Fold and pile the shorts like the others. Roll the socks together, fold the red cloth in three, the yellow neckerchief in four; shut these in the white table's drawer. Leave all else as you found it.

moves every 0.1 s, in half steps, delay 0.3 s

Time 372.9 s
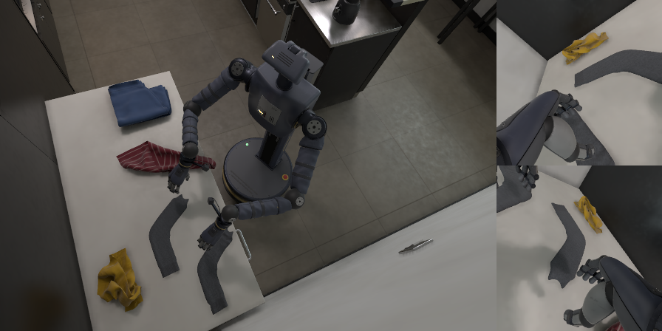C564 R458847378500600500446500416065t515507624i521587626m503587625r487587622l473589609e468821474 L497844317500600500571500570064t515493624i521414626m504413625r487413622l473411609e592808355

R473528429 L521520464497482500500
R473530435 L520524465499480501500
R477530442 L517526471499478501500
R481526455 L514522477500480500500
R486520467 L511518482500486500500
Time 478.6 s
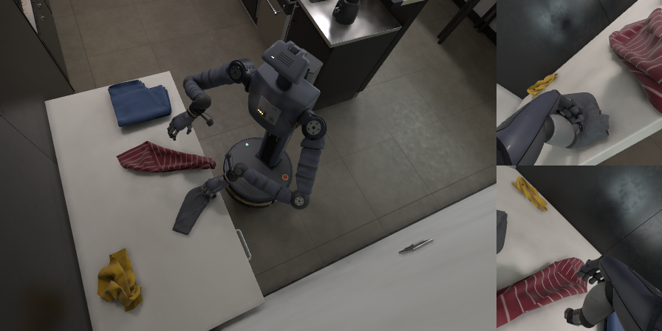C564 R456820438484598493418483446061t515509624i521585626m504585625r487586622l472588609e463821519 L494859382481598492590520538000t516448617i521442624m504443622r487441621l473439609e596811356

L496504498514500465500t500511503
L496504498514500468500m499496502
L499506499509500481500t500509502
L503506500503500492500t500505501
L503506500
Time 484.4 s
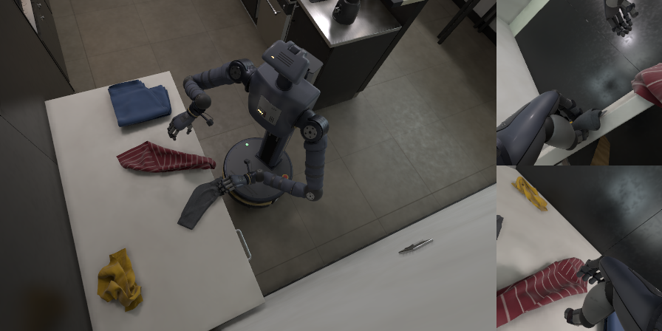C564 R456820438484598493418483446061t515509624i521585626m504585625r487586622l472588609e463821519 L508863388418546466542589518013t515466625i521439626m504437626r487443623l473444610e623833374

Li499503498m500507499r501506499
Lm500507499
Li500505499m500503499r501502499l500499499
Lt501480494i499513496m500506497l500498500
Lt504464484i498522491m501510494
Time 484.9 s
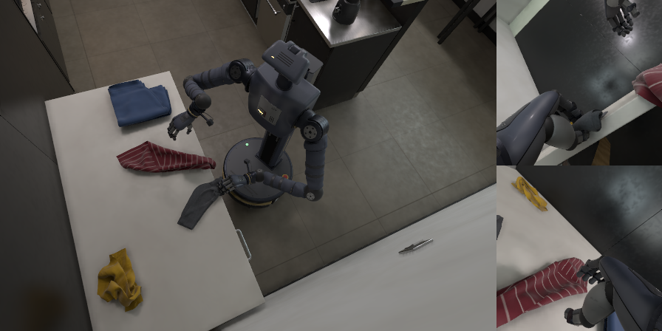C564 R456820438484598493418483446061t515509624i521585626m504585625r487586622l472588609e463821519 L507863388418546466542589518011t515468625i521442627m504442626r487449623l472451610e623832374

Lt506455474i497527486m501515492l500499500
Lt506457475
L499506499r502508496
Li496528486r502509496
L500504497502500496500i496529486l500501500
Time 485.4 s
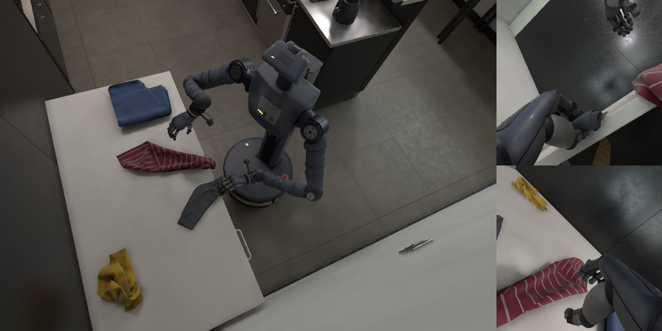C564 R456820438484598493418483446061t515509624i521585626m504585625r487586622l472588609e463821519 L507862388418546466542589518006t516464624i523443627m504442626r487448623l473449609e623832373

L500500497503500492500t505458476
L500496497505500487500
L497490497508500482500m502515493
L497482497510500478500i496530486
L497476497513500472500
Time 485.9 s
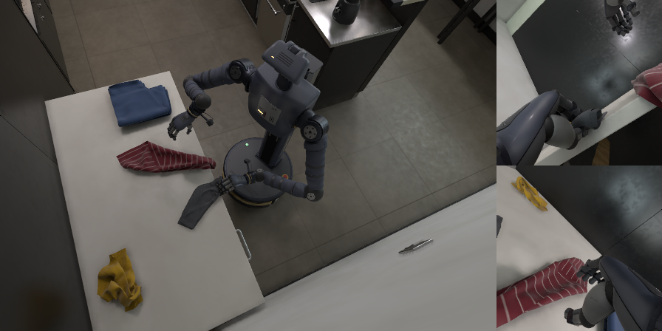C564 R456820438484598493418483446061t515509624i521585626m504585625r487586622l472588609e463821519 L507862388419549466545587518005t516462624i523442627m503442626r488451622l473450609e623832373

L496472496513498469500e493474471
L494472497514498468500m499515493
L496476498514498468500
L494478500514496468500t505457475l500501500
L493480498514494468500i497530485
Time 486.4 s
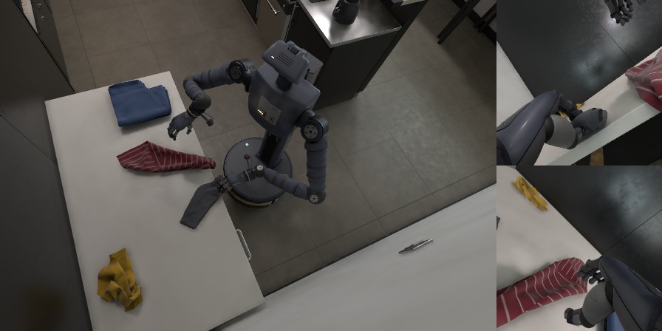C564 R456820438484598493418483446061t515509624i521585626m504585625r487586622l472588609e463821518 L507857387435571473566570528005t517463624i522442627m506443626r488453621l473450609e623826367

L489482497514494468500
L489484494516494467500i497530486
L487486495517494468500e446468476
L487488495517494468500
L486490494516496467500m501515493
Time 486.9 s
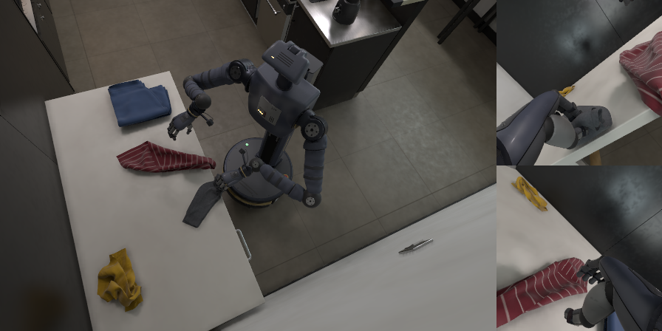C564 R456820438484598493418483446061t515509624i521585626m504585625r487586622l472588609e463821518 L506852387457588480580548537005t516463624i521442627m504444626r488454621l473451609e616821362

L486492494514496468500
L486496494516496470500i497530485
L486498494517496468500
L485498492518494470500
L483500491517494471500
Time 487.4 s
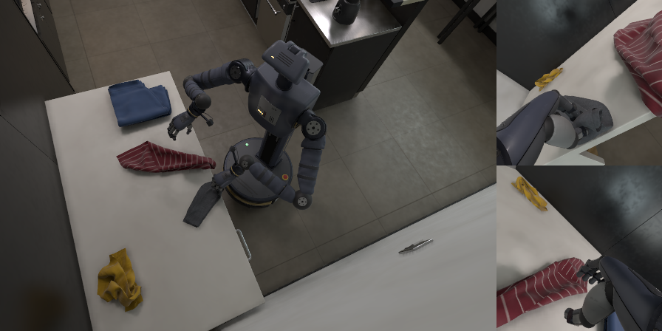C564 R456820438484598494418483446061t515509624i521585626m504585625r487586622l472588609e463821519 L503850386488599493588514546005t517464625i522443627m508445626r488454621l473451609e599813357

L485502489517494471500
L485500489518492470500
L482500489518492470500e449478506
L481502491517494471500
L482504489517494471500
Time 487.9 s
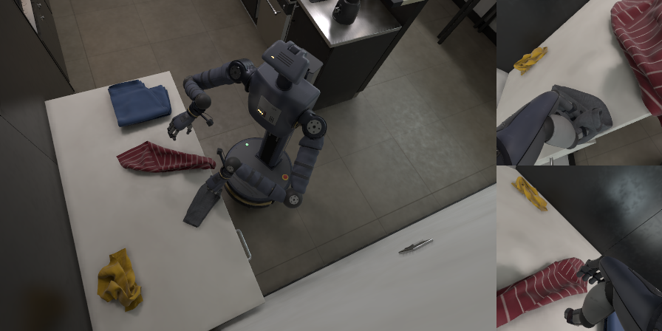C564 R456820438484598494418483446061t515509624i521585626m504585625r487586622l472588609e463821519 L500850384513599508585485550005t517464625i522444627m508445626r488454621l473451609e589809357

L484506488518492473500t504455474
L484508488518492473500
L484514488518494473500
L481518488518494473500
L482520489520494474500
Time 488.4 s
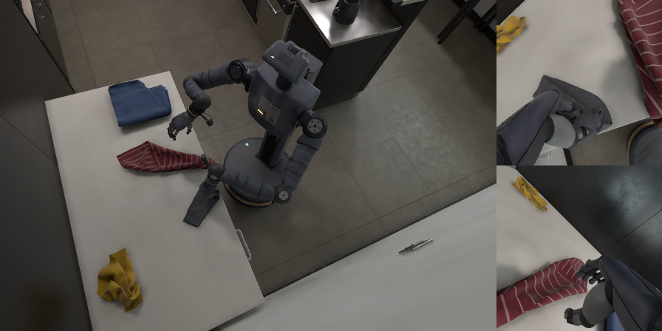C564 R456820438484598493418483446061t515509624i521585626m504585625r487586622l472588609e463821519 L497851382537589526574455551005t517464625i522444627m508445626r488454621l473451609e576805360

L486518491517496477500
L491516490514496482500m497513493
L492514491509498486500
L495510494508498490500
hold
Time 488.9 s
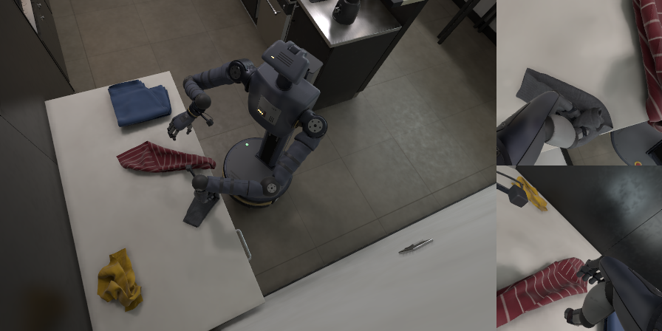C564 R456820438484598494418483446061t515509624i521585626m504585625r487586622l472588609e463821519 L493855380555572542558431544004t517464625i522444627m508446626r489454621l473451609e562802367

hold
hold
hold
hold
hold
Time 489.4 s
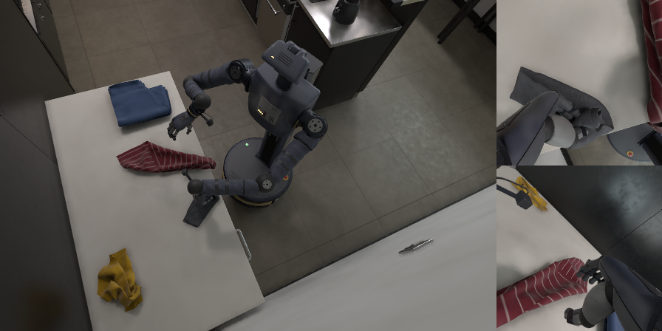C564 R456820438484598493418483446061t515509624i521585626m504585625r487586622l472588609e463821519 L492856379558567545553426541004t517464625i522444627m504446626r489455620l473451609e557801371

hold
L500500500492500510500t504456476i497529486
L500498500483500520500t503465483i497523490m501510495r500499500l499497500
L500496500480500526500t500485495i499508496m500501498r499492501l499494500
L500496500480500526500t498498499i499501498m500498499r499492500l499491500
L501498501482500525500t498505500i498493499m499493499r500488500l500487500e539506475
L501498501482500525500t498501500i499499498m500498499r500490500l500494500
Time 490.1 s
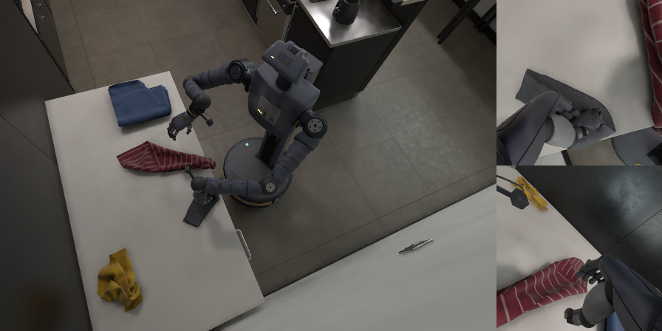C564 R456820438484598493418483446061t515509624i521585626m504585625r487586622l472588609e463821519 L492857378550578538562437548005t517464625i523443627m505444626r488452621l472449609e564803367

L500498500480500526500t498507499i499494498m500493499r500485500l500492500
L500500500480500526500t499504499i499497498m500496499r500494501l500496500
L500502500479498525500t499508499i499492499m500492500r500495501l500493500
L500502500479498525500t500506499i500496500m500496500r500498500l500494500
L500502500480500526500t500504500i501496501m500496500r500496500l500494500
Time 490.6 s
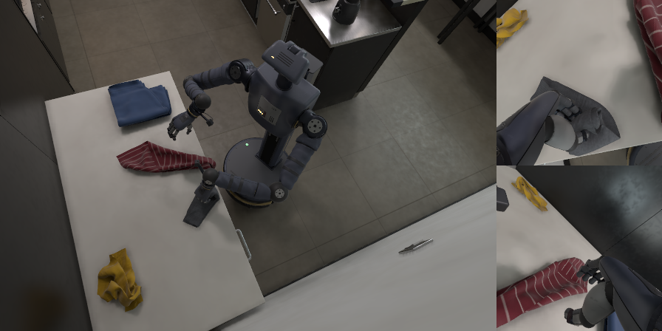C564 R456820438484598493418483446061t515509624i521585626m504585625r487586622l472588609e463821519 L491857378529593523574463557020t514471624i520436624m504435625r488434621l472435609e574806361

L500502500480502526500t501504500i501496501m500496500r500495500l500494500
L501502501480500526500t501503501r500496500
L501502501480500526500t501504501i500496501m500497501r500496500l500496500
L504502502480500526500m500498500e529512496
L504500502480500526500t500504500i500497500m500497500r500497500l500497500
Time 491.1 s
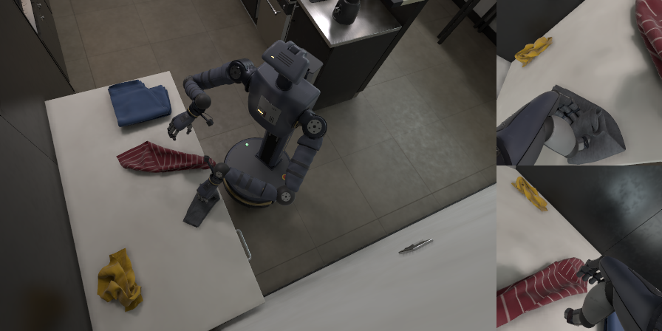C564 R456820438484598493418483446061t515509624i521585626m504585625r487586622l472588609e463821519 L490857377508599506579490561033t515477624i521429625m504429625r488429622l472427609e580809360

L506498503479500527500
L508498506477500529500t500505500i500498500m500497500r500497500l500497500
L508496506477500529500
L508496506479500527500t501505500i500498500m500498500r500497500l500498500
L507496505481500523500i500498500
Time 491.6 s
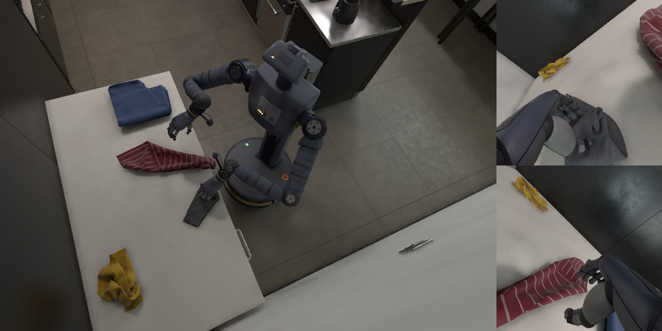C564 R456820438484598493418483446061t515509624i521585626m504585625r487586622l472588609e463821519 L490856377481597485577524560042t515482624i521425625m504425625r488424622l472422609e590814360

L507498505483500520500t501500500i500501500m500501500r500503500l500503500e517514506
L508500506485500519500t500492500i500505500m500502500r500507500l500507500e514512506
L510502508488500516500t499497500i500504500m500503500r500503500l500503500
L512502508488498514500t500494500i500504500r500505500l500504500
L512502508490498512500t501484497i500510498m500506499r500505500l500504500
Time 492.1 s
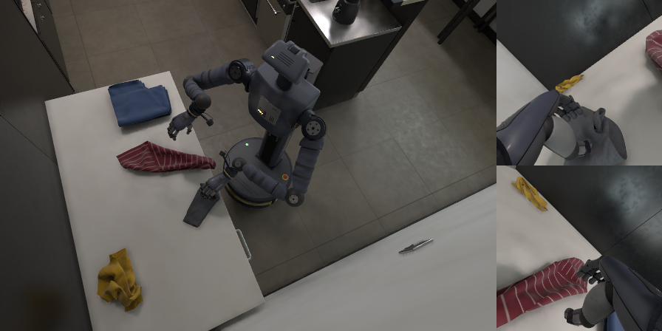C564 R456820438484598493418483446061t515509624i521585626m504585625r487586622l472588609e463821519 L491855378462588471570548554045t516484624i521424626m504423625r488424622l472422609e595818361

L514502509491500511500t500499500i500502500m500501500r500504500
L514500509494500508500t501488497i500508498m500505499r500504500l500505500
L510500508t502480493i499512497m500508498r500504500l500505500
L503500503499500501500t501482494i499511497m500507498
L500500500t500494499i500505500m500504500r500504500l500503500
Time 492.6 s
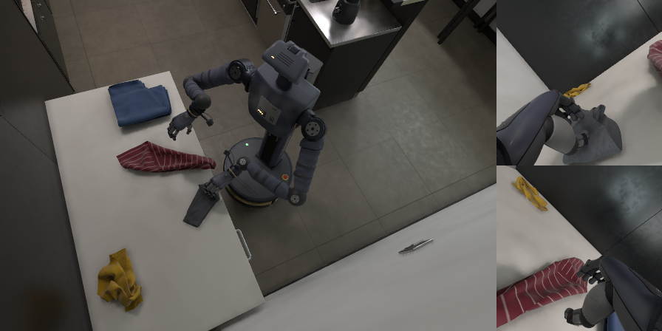C564 R456820438484598493418483446061t515509624i521585626m504585625r487586622l472588609e463821519 L494854381452579463563561549026t516471623i521433625m504428625r488432622l472430609e599823364

Lt499505503i500501501r500504500l500504500
Lt499507503i500500501r500504500
Lt499506503m500501501r500504500l500504500
Lt500505502i500499501r500503500
Lt500504502l500502500
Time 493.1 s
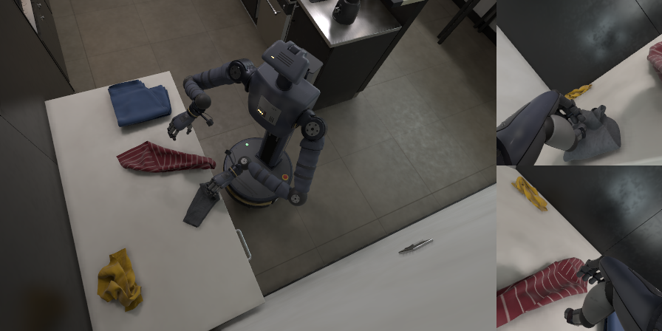C564 R456820438484598493418483446061t515509624i521585626m504585625r487586622l472588609e463821519 L495854381451579462562562548006t516459621i520442624m504435624r488438622l472436609e599823364

Lm500501500r500502500l500502500
Lr500502500l500502500
Lr500502500l500502500
Lt500501500
L500498500506500492500t500502500
L500492500515502481500
L501488501520502474500t500502501i501499501r500499500l500499500e482472481
L501488501521502473500t500505501i501495501m500497501r500493500l500493500
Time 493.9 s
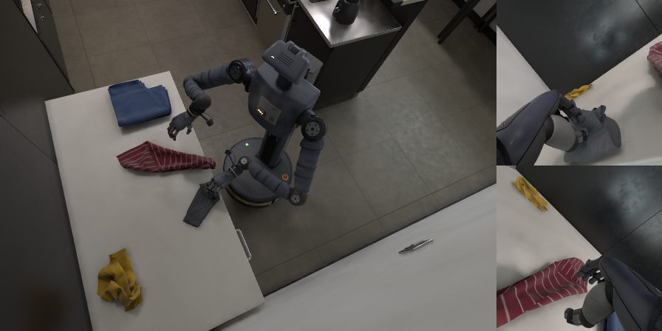C564 R456820438484598493418483446061t515509624i521585626m504585625r487586622l472588609e463821519 L495855381452579462563561549013t516466624i520440625m504437625r488443622l472441609e599823364

L501490504520502474500t500508501i500491501m500494501r500488500l501491500
L501492504518504475500t500505500i500494500m500496500r500493500l500492500
L503494503515504481500t500505500i500494500m500495500r500492500l500492500
L504496502512504484500t499500500i500499500m500500499r500498500l499498500
L504498502509502486500t500503500i500497500m500497500r500496500l500496500
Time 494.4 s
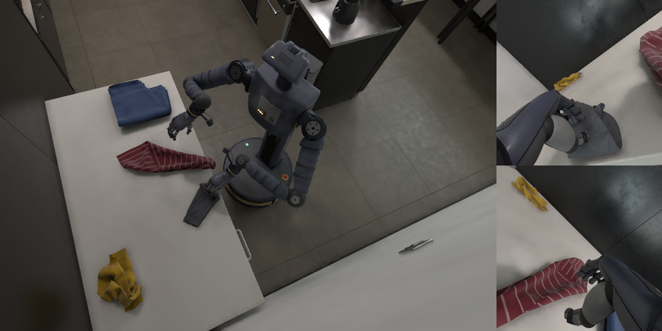C564 R456820438484598493418483446061t515509624i521585626m504585625r487586622l472588609e463821519 L496853382471593478575536556025t515473625i521434626m504433626r488435622l473434609e595816360

L504498502506502492500t499500500i500500499m500501500r499500500l500499500
L506500503503504497500t500504500i500496500m500496501r500496500l500495500
L507500505500506500500t500501500i500499500m500500501r500499500l500499500
L510502505t500505500i500495500m500495500r500495500l500495500
L508504503500504500500t501500500i500500499m500500499r500499500l500501500
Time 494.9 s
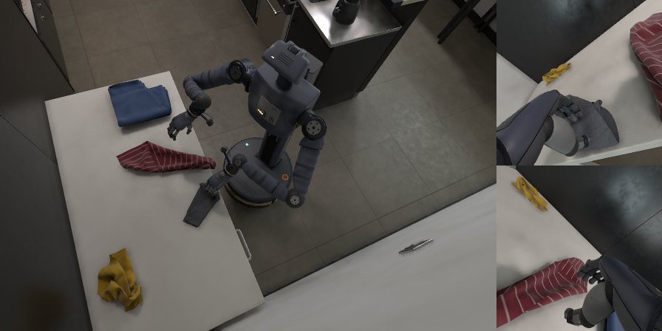C564 R456820438484598493418483446061t515509624i521585626m504585625r487586622l472588609e463821519 L497852383482598487580522556031t515476624i521430626m504430625r487430622l473428609e594814358

L508508503499506501500t500505500i500495500m500495499r500495500l500495500
L507508505499506501500t500501500i500499500m500499500r501500500l500499500
L508508503499506501500t500506500i500494500m500494500r500495500l500494500e512496495
L508510503498506504500t500501500i500499500m500499500r500499500l500499500e513496496
L506510503498506504500t500505500i500496500m500495500r500495500l500495500
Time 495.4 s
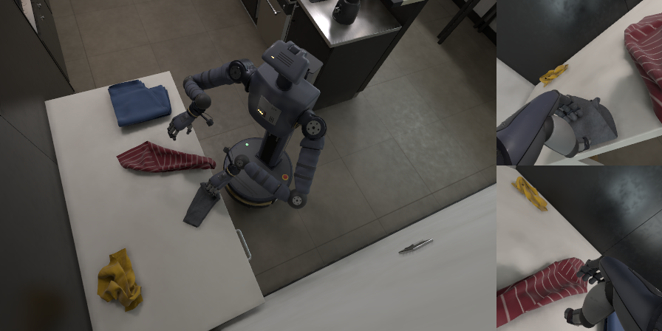C564 R456820438484598493418483446061t515509624i521585626m504585625r487586622l472588609e463821519 L499853384481597488582522552037t515479624i521427625m504427625r487426622l473425609e596814358

L506512503500504503500t500501500i500500501m501500500r500499500l500500499
L507516502498504504500t500504500i500496500m500497500r500496500l500496500
L507522502497504506500t500501500i500500499m500501500r500500499l499500500
L504524502497504506500t500504500i500497500m500497500r500497500l500497500
L504526502497502506500i500498500m500497500
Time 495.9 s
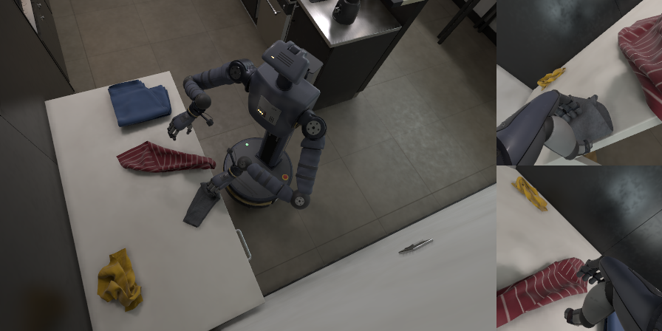C564 R456820438484598493418483446061t515509624i521585626m504585625r487586622l472588609e463821519 L501856385478597488584525548048t515484624i521422626m504421625r488421622l473420609e601814357

L504522502498502504500t500502500
Lm500498500
hold
hold
Lm500501500
